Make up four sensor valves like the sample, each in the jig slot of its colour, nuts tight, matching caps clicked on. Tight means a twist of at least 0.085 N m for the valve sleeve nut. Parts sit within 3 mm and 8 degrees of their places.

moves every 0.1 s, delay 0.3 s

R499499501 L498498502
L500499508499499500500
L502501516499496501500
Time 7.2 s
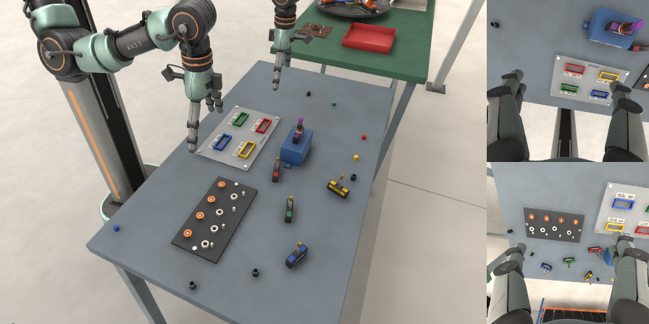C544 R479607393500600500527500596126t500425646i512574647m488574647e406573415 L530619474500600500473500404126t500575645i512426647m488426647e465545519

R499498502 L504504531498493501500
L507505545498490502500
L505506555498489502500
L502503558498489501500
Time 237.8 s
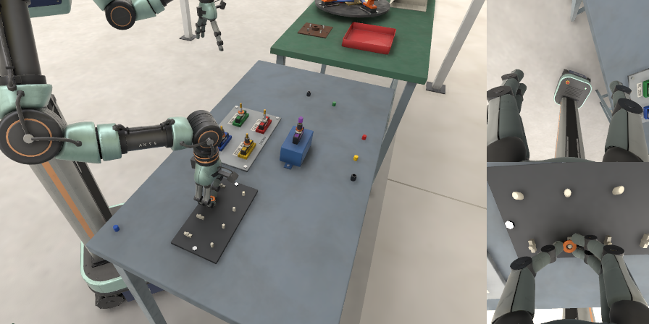C544 R478665387500600499458500409011t500485645i512514646m488514646e406587360 L467628555500600500561500421126t500575645i512426647m488426647e395591529

Rt500504499i500498499m500497499
R499494500t500502499m500497499
R499486500
R499475500
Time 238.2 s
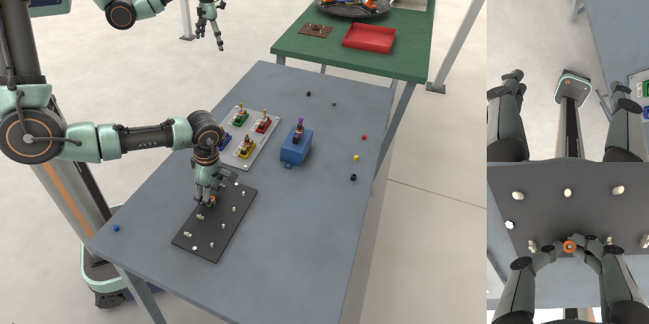C544 R478665387500600499458500409012t500485645i512514646m488514646e406587360 L467628555500600500561500421126t500575645i512426647m488426647e395591529

R499462501t500504499
R499460500
R499470500t500505498i500497499m500496499
R499482500t500506498i500496499m500495499
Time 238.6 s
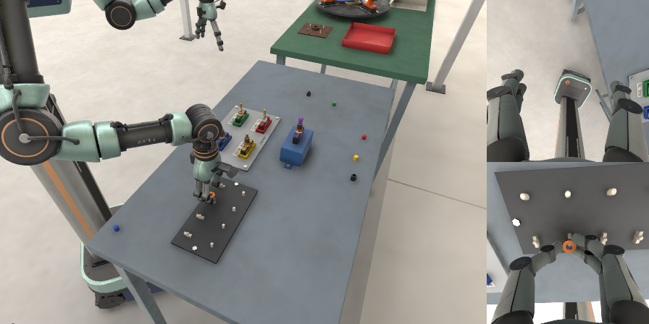C544 R479659387500600499458500409013t500484645i512514646m488514646e407584356 L467628555500600500561500421126t500575645i512426647m488426647e395591529

R499492501
hold
R499499500t500503499i500498499m500497498
Rm500497499
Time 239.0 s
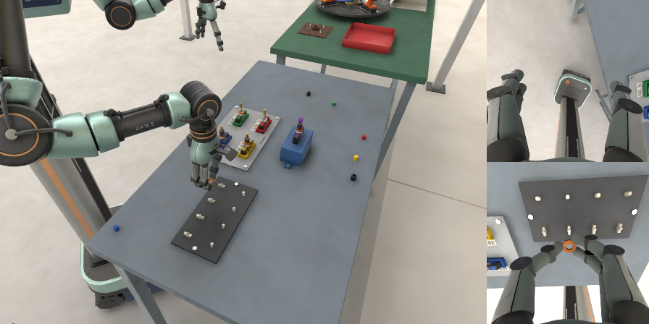C544 R479646387500600499458500409012t500485645i512514646m488514646e410577348 L467628555500600500561500421126t500575645i512426647m488426647e395591529

Rt500502500i500499500m500498499 B502501500
B508506500
Rt500503499i500498500m500497499 B516512500
Rt500503499 B524518500
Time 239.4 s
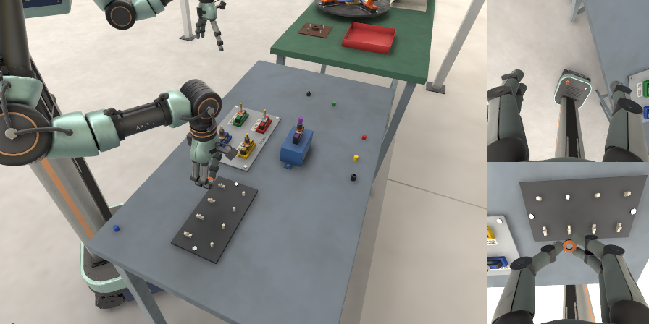C544 R479646387500600499458500409012t500485645i512514646m488514646e410577348 L467628555500600500561500421126t500575645i512426647m488426647e395591529

Rt500502499m500498499 B532523500
B539528500
Ri500499499 B544532500
B548535501
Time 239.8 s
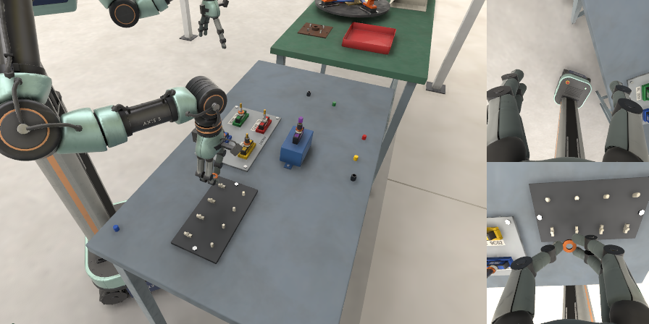C544 R482646392500600500458500409013t500485645i512514647m488514646e414578354 L471627560501600501561500421126t500575645i512426647m488426647e399591536

B551537501
B553539500
Rt500503499i500498500 B555540500
B554539500
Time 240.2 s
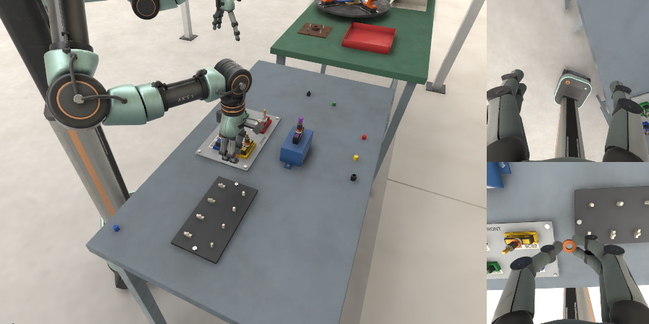C544 R496646413500600500458500409013t500484645i512514646m488514646e428578374 L485628581500600500562500421126t500575645i512426647m488426647e413591555

B552538500
Rm500497499 B548535500
B544532501
Rm500498499 B538528501
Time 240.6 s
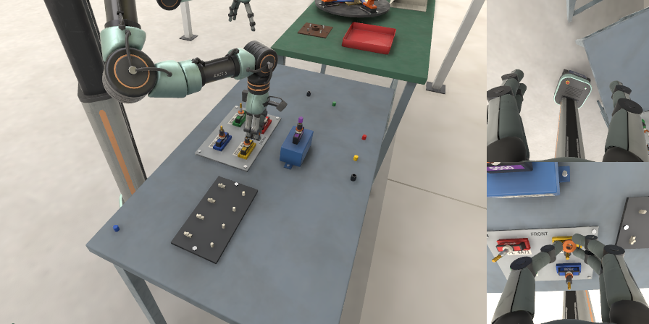C544 R515646440500600499458499409013t500484645i512514647m488515646e448577403 L503628608500600500561500421126t500575645i512426647m488426647e433591584

Rt500502499 B531523500
Rm500498500 B523516500
B515511500
Rt500503499 B507505500
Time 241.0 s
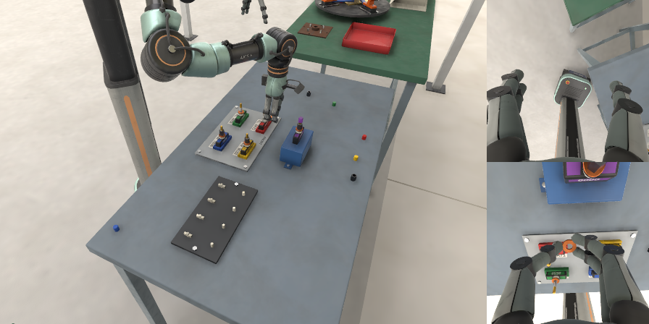C544 R527646459500600499458499409013t500484645i512514647m488514646e460577420 L516628627500600500562500421126t500575645i512426647m488426647e444591602

hold
hold
hold
hold
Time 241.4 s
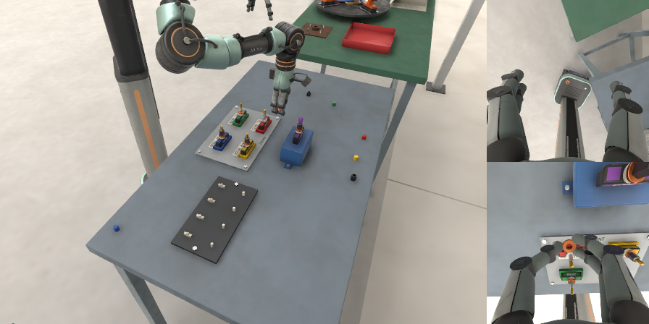C544 R531646465500600499458499409013t500484645i512514647m488515647e463577424 L520628633500600500562500421126t500575645i512426647m488426647e447591606

hold
hold
hold
hold
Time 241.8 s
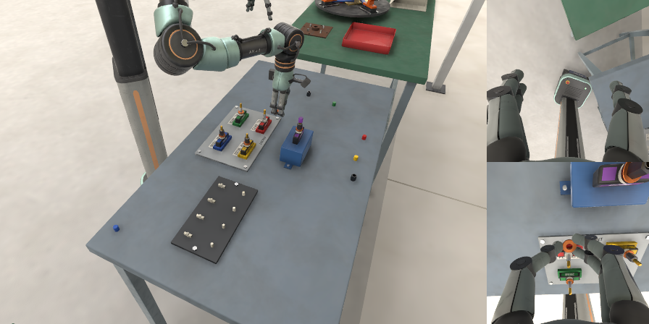C544 R531646464500600500458500409013t500484645i512514647m488515647e463577424 L519627632500600500562500421126t500575645i512426647m488426647e447591606

hold
R493498503500498500500
R487496506499495500500
R478495511499491500500
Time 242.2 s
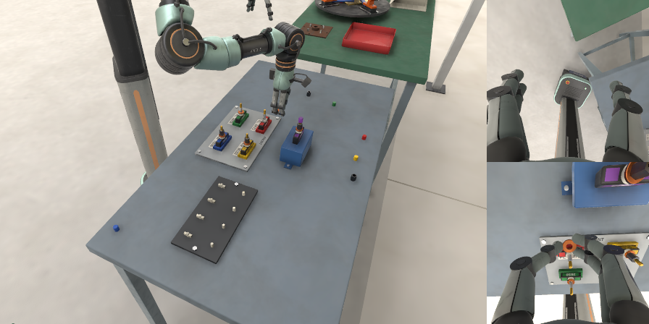C544 R531646464500600499458500409013t500484645i512514647m488515647e463577424 L520628632500600500562500421126t500575645i512426647m488426647e447591606

R471494514499488501500
R474495512499490501500
R482498508499494500500
R491500504
